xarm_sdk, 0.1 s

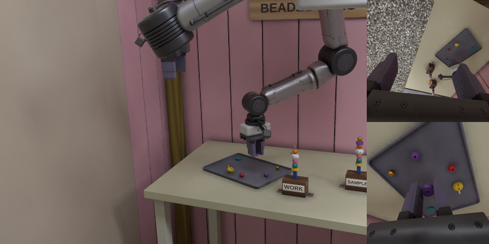R 240 -203 93, 0 0 -100, 77 64 0, 21. L 449 8 421, 0 0 -100, 0 -100 0, 94. Base. Camera 23 1317 665, 29 -92 -28, -96 -28 -6
right.set_servo_cartesian([239.7, -202.8, 93.0, -180.0, 0.0, 129.5])
right.set_gripper_position(192)
left.set_servo_cartesian([448.7, 8.1, 420.8, 180.0, 0.0, 0.0])
left.set_gripper_position(850)
base.move(0.0, 0.0, 0.0)

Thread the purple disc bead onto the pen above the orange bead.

right.set_servo_cartesian([207.7, -175.6, 125.1, -179.9, 0.0, 129.5])
right.set_gripper_position(166)
left.set_servo_cartesian([448.5, 8.2, 420.5, 180.0, 0.0, 0.0])
base.move(-0.1, 0.0, 0.0)
